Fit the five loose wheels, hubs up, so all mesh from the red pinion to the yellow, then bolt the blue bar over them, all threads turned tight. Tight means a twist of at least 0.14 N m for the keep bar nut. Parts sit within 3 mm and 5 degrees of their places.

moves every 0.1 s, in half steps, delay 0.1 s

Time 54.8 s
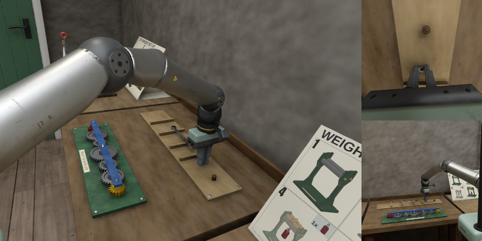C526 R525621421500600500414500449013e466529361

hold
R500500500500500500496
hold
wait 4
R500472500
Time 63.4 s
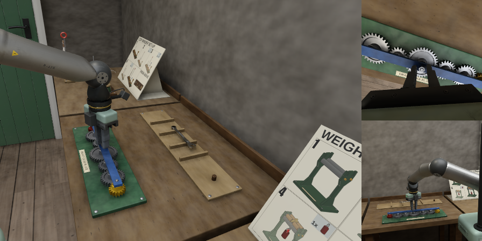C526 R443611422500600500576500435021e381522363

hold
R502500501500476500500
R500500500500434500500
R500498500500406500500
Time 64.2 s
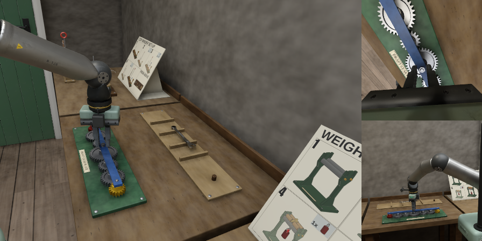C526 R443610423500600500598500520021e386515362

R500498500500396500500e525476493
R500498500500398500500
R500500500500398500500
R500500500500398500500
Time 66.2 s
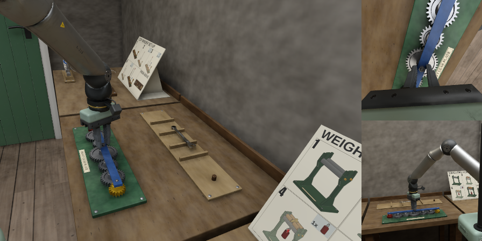C526 R443610423500600500446500416021e421496354

R500500500500398500500
R500500500500398500500
R500500500500398500500
R500500500500396500500
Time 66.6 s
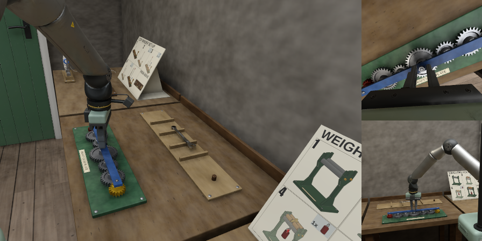C526 R443610423500600500520500402021e429495353

R500500500500396500500e530502495
R500500500500422500500
R498500499500462500500
R500500500
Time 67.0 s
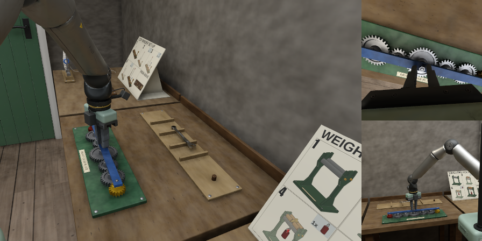C526 R443610423500600500575500434021e435495352

hold
R500500500500502500493
hold
R500500500500500500494
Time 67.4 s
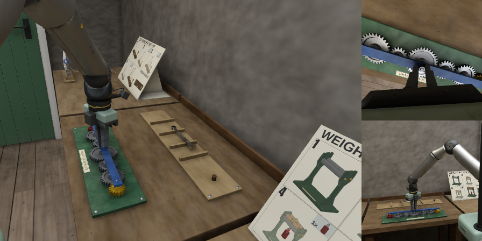C526 R443610423500600500576500435014e436495352

hold
R500500500500500500496
hold
R500500500500500500496
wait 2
R500500500500544500500
R500500500500588500500
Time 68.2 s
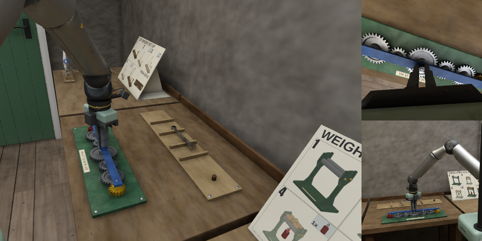C526 R443610423500600500574500432012e436495352

R500500500500602500500
R500500500500602500500e462500508
R500500500500604500500
R500500500500604500500
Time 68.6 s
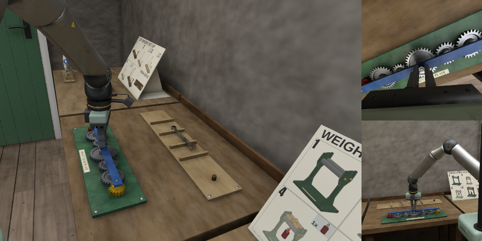C526 R443610423500600500495500400012e427495353

R500500500500602500500
R500500500500602500500e462506508
R500500500500602500500
R500500500500602500500
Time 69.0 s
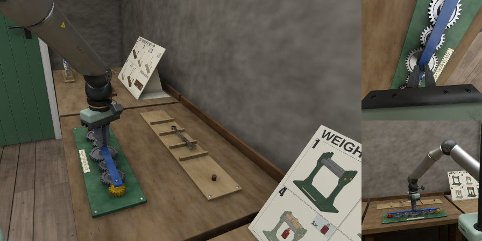C526 R443610423500600500433500426012e422496354

R500500500500602500500
R500500500500602500500e462510508
R500500500500604500500
R500500500500604500500
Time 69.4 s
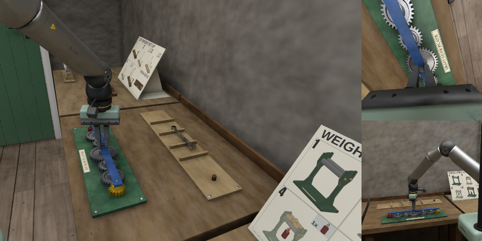C526 R443610423500600500400500495012e414498356

R500500500498602499500
R500500500498602499500e462516508
R500500500500604500500
R500500500500602500500
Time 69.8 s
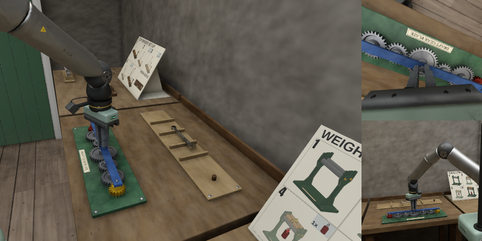C526 R443610423500600500433500574012e405501358

R500500500500602500500e465520507
R500500500500604500500
R500500500500604500500
R500500500500602500500
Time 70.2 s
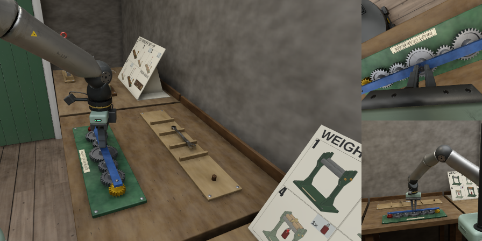C526 R443610423499600500495500600012e399504359

R500500500498602499500e464526509
R500500500498602499500
R500500500500602500500
R500500500500604500500
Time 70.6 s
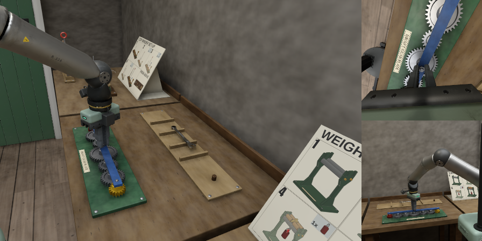C526 R443610422500600500567500574012e392509361

R500500500500604500500e469530507
R500500500500602500500
R500500500500602500500
R500500500500604500500
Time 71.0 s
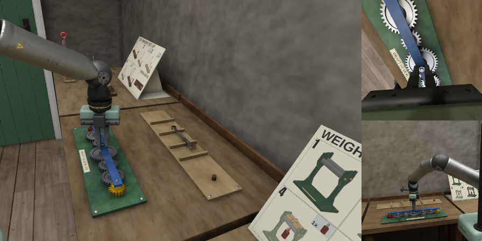C526 R443610422499600500600500506012e387515362

R500500500498604499500e475532507
R500500500498596499500
R500500500500560500500
hold
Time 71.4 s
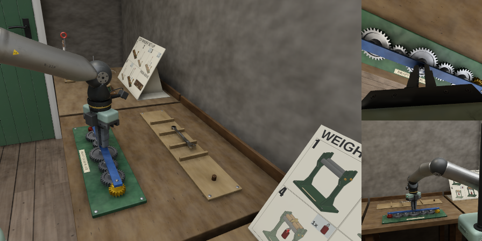C526 R443610422500600500579500438012e382521363

hold
R500500500500500500500
hold
R500500500500500500510
R500500500500500500509
hold
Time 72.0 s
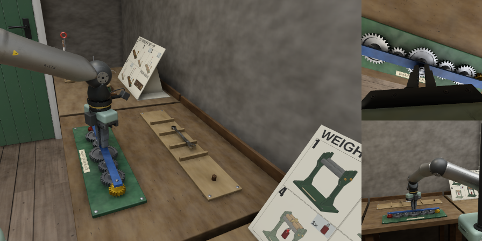C526 R443610422500600500576500435018e382521363

hold
R500500500500492500500
R500500500500456500500
R500500500500418500500e512482496
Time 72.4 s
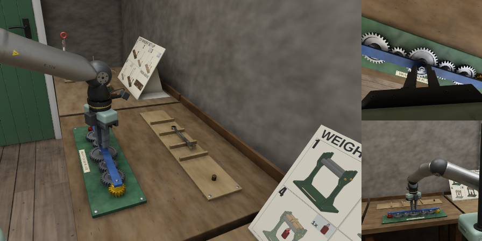C526 R443610423500600500578500437021e382521363

R500500500500402500500
R500500500500398500500
R502498501500396500500e522474494
R500500500500396500500
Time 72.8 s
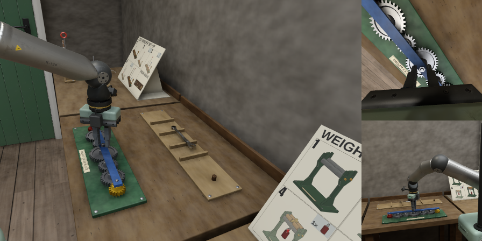C526 R443610423500600500599500510021e387515362

R497500501500396500500
R500498500502398501500e525474493
R500500500500398500500
R500502500500396500500
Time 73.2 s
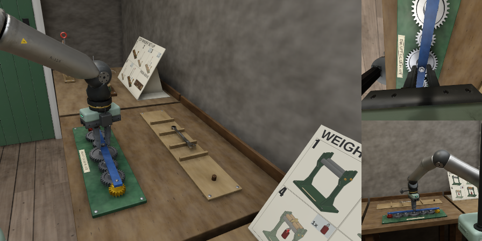C526 R443610423500600500563500578021e392509361

R502500501500396500500
R501498498500398500500e529478493
R498500499500398500500
R500500500500396500500
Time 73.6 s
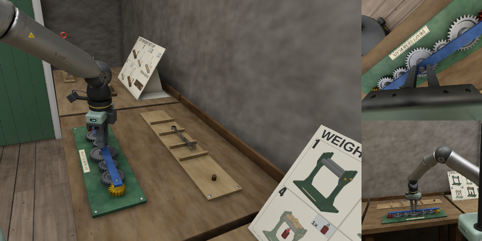C526 R443610422500600500499500600021e398505359

R502500501500396500500
R500500500500398500500e531486493
R500500500500398500500
R500498500500396500500
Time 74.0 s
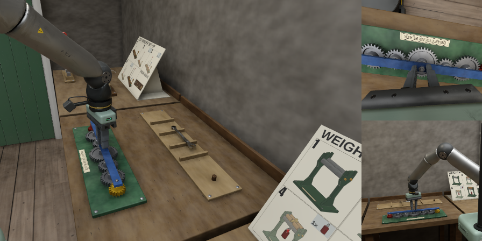C526 R443611423500600500429500570021e405501358

R500498500500396500500
R500500500500398500500e528490495
R500502500500398500500
R500502500500398500500
